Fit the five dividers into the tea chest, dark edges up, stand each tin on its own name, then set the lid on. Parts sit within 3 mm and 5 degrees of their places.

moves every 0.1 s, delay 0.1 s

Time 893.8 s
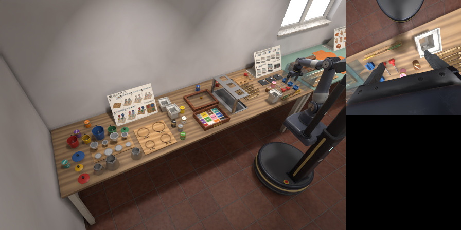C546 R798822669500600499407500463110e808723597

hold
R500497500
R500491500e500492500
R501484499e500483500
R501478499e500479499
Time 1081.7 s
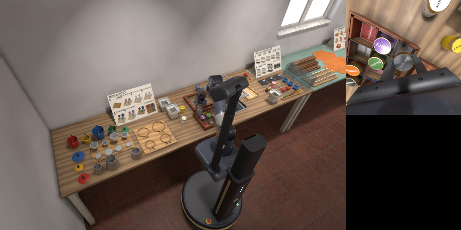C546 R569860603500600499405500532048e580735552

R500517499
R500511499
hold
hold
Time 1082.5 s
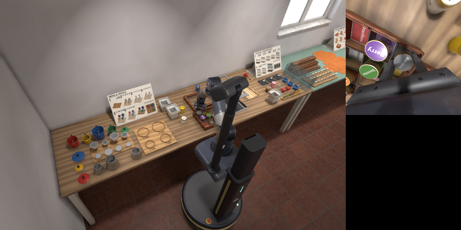C546 R569868603500600500405500532060e579741555

hold
R500499499
hold
R500498499
R501495499
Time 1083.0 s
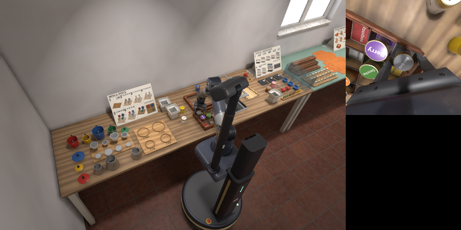C546 R569868603500600500405500532071e579741555

R500489499
R500477499500499500500
R498466498500496500500
R492464496500491500500
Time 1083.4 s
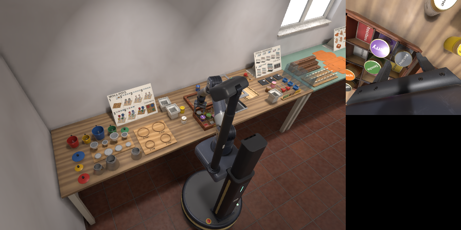C546 R568859603500600500404500530071e580734551

R484469492500486500500
R477477489500483500500
R473484487500482500500
R470490486500481500500
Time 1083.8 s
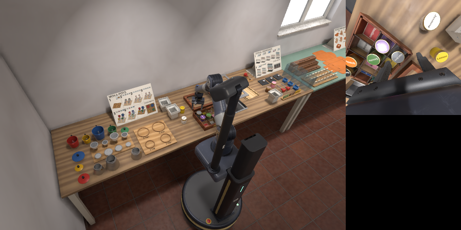C546 R561849600500600500400500509071e577728546

R469495485500482500500
R468498485500482500500
R468501485500482500500
R469505485500482500500
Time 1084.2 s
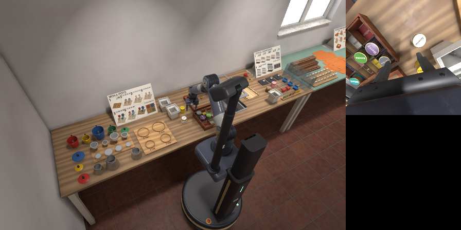C546 R546847593500600500402500481071e570726541

R471510486500483500500
R476517489500485501500
R482523491500488501500
R491520495
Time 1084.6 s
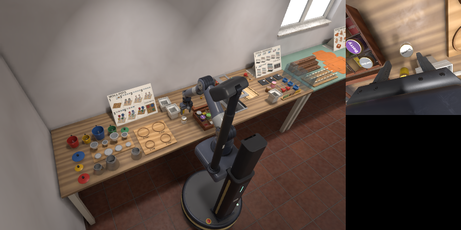C546 R535853588500600500409500458071e562729540

R497515498500499500500
R500508499500500500500
R501502499
hold
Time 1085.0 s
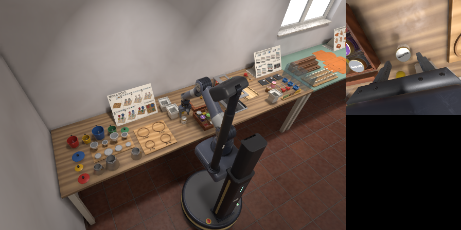C546 R533859587500600500411500455071e558734543

hold
R501500500
R501507500
R501514499
R500520499
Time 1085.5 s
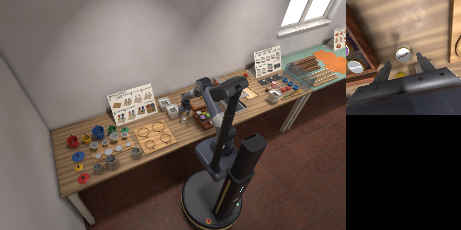C546 R533863587500600500411500455071e558736544

R500522500
R500518500
R501511499
R501505499
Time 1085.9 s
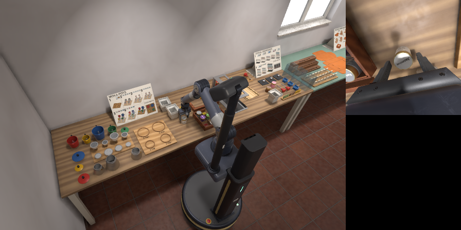C546 R533870588500600500411500455071e556741547

hold
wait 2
R501499499500500500460
R501499499500500500460
R501499499500500500460
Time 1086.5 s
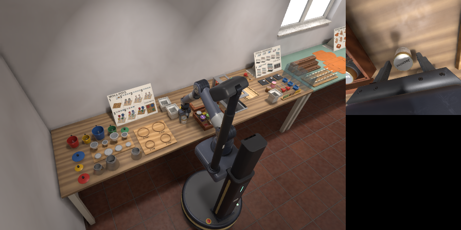C546 R533871587500600500411500455066e556742547

R501499500500500500460
R501499500500500500460
R500500499500500501490
R500495499500500501490
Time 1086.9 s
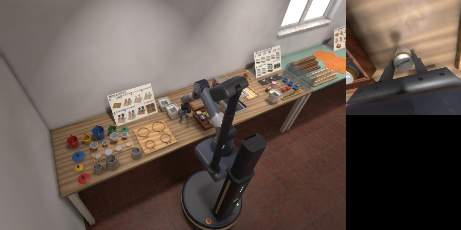C546 R533871588500600500411500455048e556742547

R501487499500500500490
R501474500
R501461499
R504454499500498500500
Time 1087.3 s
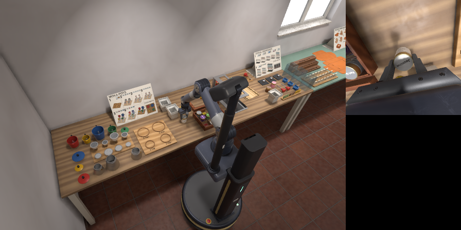C546 R533863588500600500411500455048e558734543

R510449499500494500500
R521453498500489500500
R533462497500486500500
R543472496500484499500
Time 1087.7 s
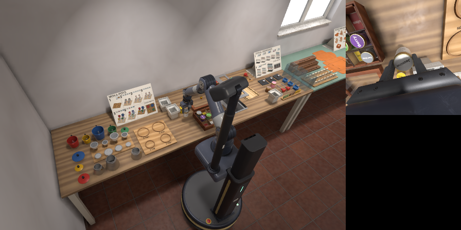C546 R539843587499600500417500444048e567720535

R550481495500483499500
R553490494500483499500
R555496495500483499500
R555499495500483499500
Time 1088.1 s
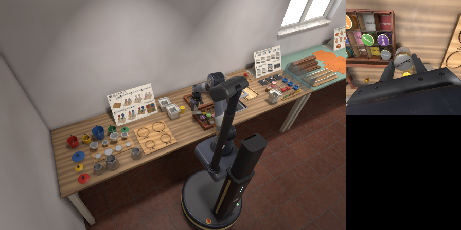C546 R557836585500600500431500427048e577714531

R554500495500483500500
R554503494500483499500
R553507494500484499500
R547513495500486499500
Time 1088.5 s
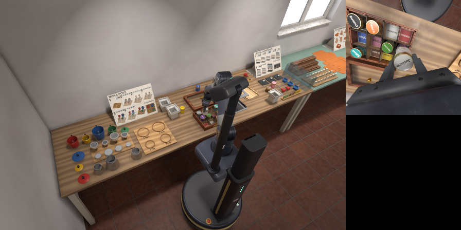C546 R581836582500600500452500412048e589711530

R538520496500489499500
R526523497500493499500
R513521499
R504516500500499500500
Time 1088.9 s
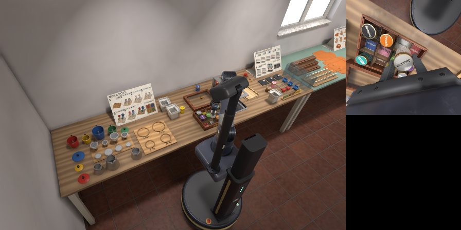C546 R599845581500600500468500405048e597716536

R501511500
R500506500
R500503499
hold
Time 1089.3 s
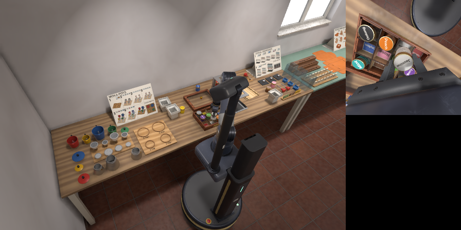C546 R599850581500600500469500405048e598718539

hold
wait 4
R500507500
R500516500
R499524500
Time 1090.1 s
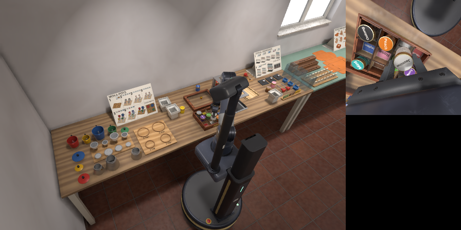C546 R599852581500600500469500405048e598720541

R499527501
R500527500
R500524499500500501500
R500517499
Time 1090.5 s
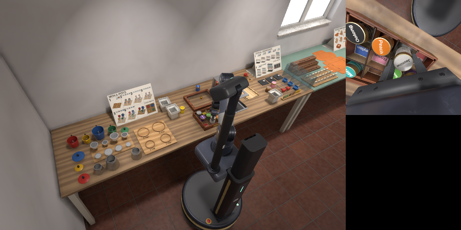C546 R599863581500600500469500405048e598727547

R500510499
R500504499
hold
R501500500
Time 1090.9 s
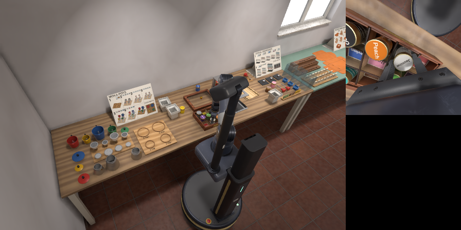C546 R599868581499600500468499405048e598731550

hold
R500500499500500500523
hold
R500499499
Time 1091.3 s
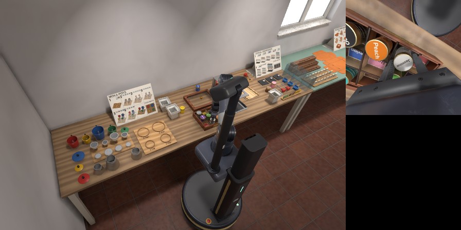C546 R599868581499600500468499405060e598731550

hold
hold
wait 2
R500496500
R500490500
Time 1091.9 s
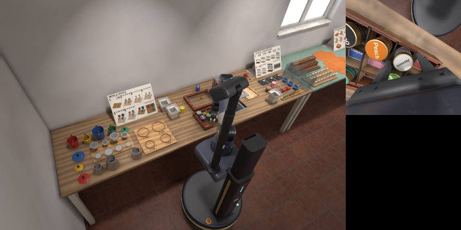C546 R599868581499600500468499405071e598731550

R500479500
R498469501500499500500
R488465506500497500500
R477465512500495500500
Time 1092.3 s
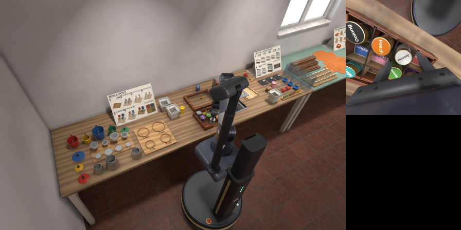C546 R598860582499600500469499405071e598725545

R467474519500492500500
R460483523500490500500
R456491525500490500500
R455496526500490500500
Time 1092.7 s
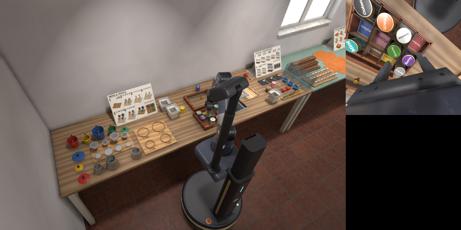C546 R585848590500600500480500402071e590720541

R455499525500490500500
R455499525500490500500
R455499526501490500500
R456500526501490501500
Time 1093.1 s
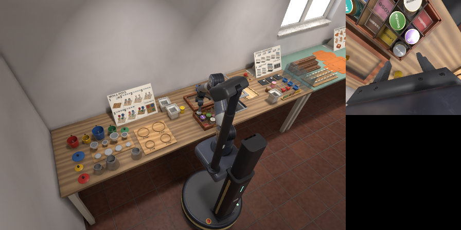C546 R565847601500600499496499400071e579727545

R456501525500490501500
R456502525500490500500
R456507525501490500500
R460512523501492501500
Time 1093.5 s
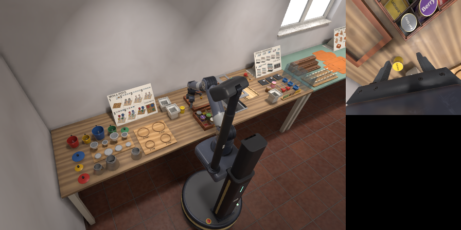C546 R542848615501600499513499401071e566742552

R469518517500494501500
R481521511
R491519505501499500500
R498513501
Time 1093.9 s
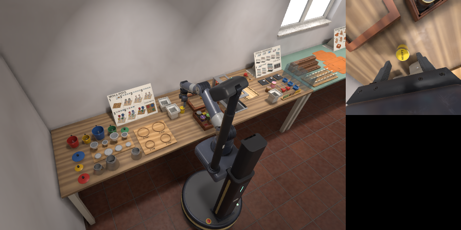C546 R531855622500600499520499402071e561754556

R500507500
R501501500
hold
hold
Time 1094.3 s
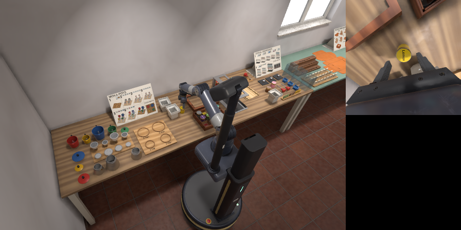C546 R530859622501600500521500402071e560757556

R501500499
R500507499
R499515500
R499521500
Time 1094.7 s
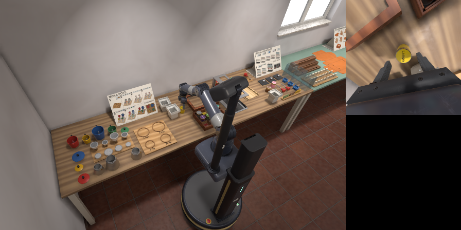C546 R530861622500600500521500402071e560757557

R499522499
R500517499
R500511500
R501505500
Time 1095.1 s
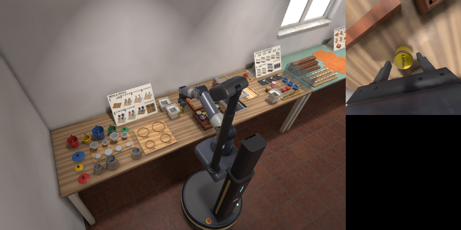C546 R529870622501600500521500402071e559764558

hold
R501499499
hold
R500499499500500501460
R501499499500500501460
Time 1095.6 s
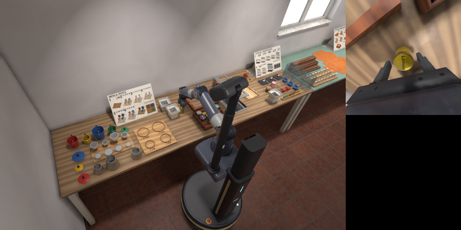C546 R529871622500600500521500402065e559765558

R501499500500500500460
R501499500500500500460
R500499499500500500460
R501499499500500500490
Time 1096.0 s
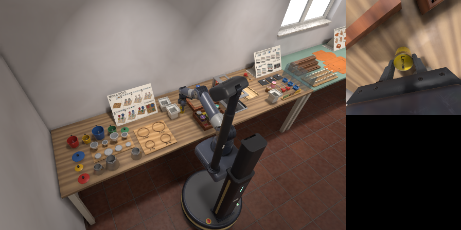C546 R529871622500600500521500402048e559765558

R501498499500500500490
R501491499500500500490
R500481499
R500467500
R502456499500501500500
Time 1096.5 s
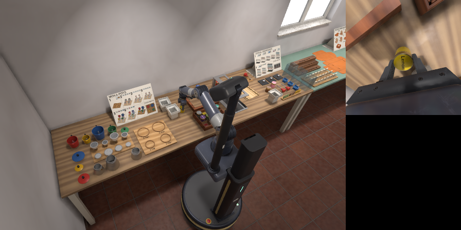C546 R529865622500600500521500402048e559759557

R507450498500504500500
R515451497500507500500
R528456495500511500500
R539466492499513500500
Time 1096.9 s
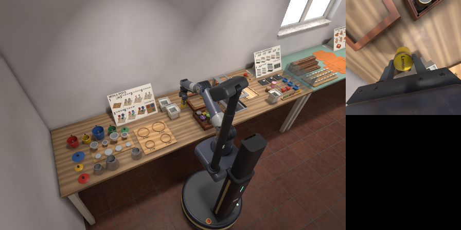C546 R534844621500600500513501401048e565743552

R546477490499513500500
R550487490500513500500
R553494490500513499500
R554499490500513499500
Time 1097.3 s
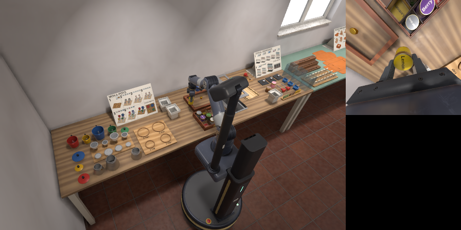C546 R551836618500600500495500400048e573733549

R553504489500513500500
R551509489500512500500
R542516491500510500500
R533522493499508500500
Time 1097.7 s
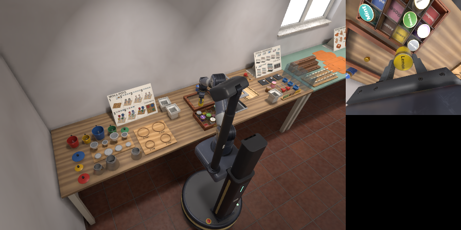C546 R577839613500600500474500403048e587728547

R518522496499504499500
R508518498
R502513498
R501508499501500500500
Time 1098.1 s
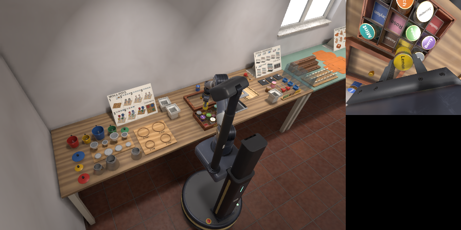C546 R584848611500600499469499405048e589732551

R500504499
R500502499
hold
hold
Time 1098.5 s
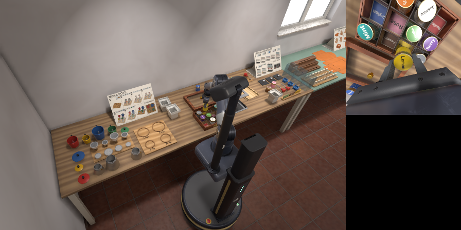C546 R584850611500600500469500405048e589732551

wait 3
R500506499
R500515499
R500523499500500501500
R501527500
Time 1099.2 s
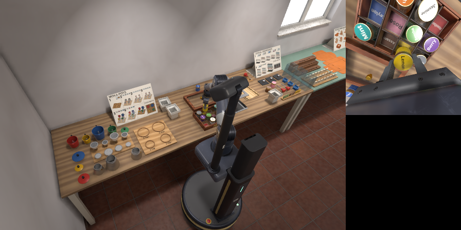C546 R583855611500600500469500405048e589736554

R501527499
R500524499
R500518499
R500511499
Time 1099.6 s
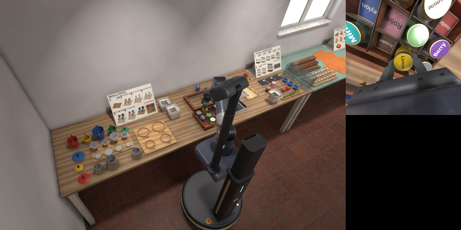C546 R584865611500600500469499405048e589742557

hold
hold
R501500499500500500524
hold
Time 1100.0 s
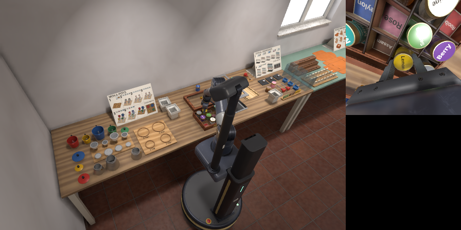C546 R584868611500600500469500405049e589744558

R500499499
hold
hold
hold
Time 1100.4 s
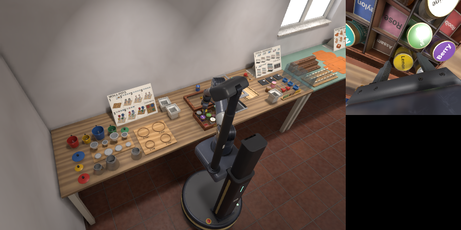C546 R584868611500600500469500405072e589744558

hold
R501495500
R501489500
R500479499
R497469499500501501500
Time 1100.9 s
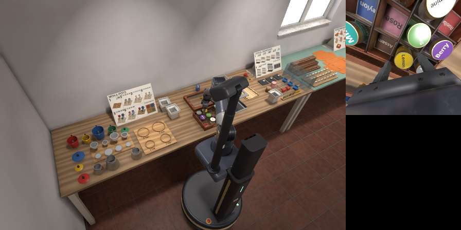C546 R584865611500600500469500405072e589742558

R487462502500506502500
R475461506501511502500
R464469508502514503500
R457477510502515504500
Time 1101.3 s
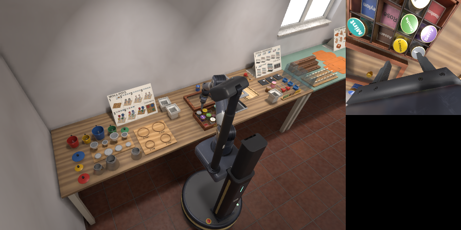C546 R576850613497600501458500409072e587734552

R454484511502516504500
R452488511502517504500
R451491512503517504500
R451493512503517504500
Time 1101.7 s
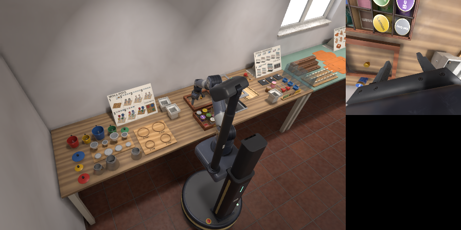C546 R555843619493600506437500423072e578733550

R452494512503517503500
R452493512503516503500
R453492512504516503500
R454493511504515503500
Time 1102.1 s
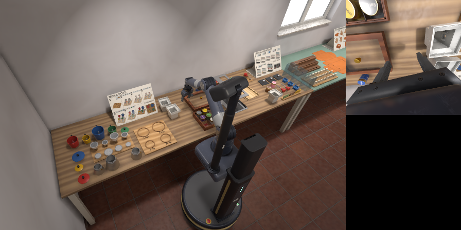C546 R531840625491599513417500444072e565740550

R460494509503512502500
R467495508502508502500
R477496506
R486497503
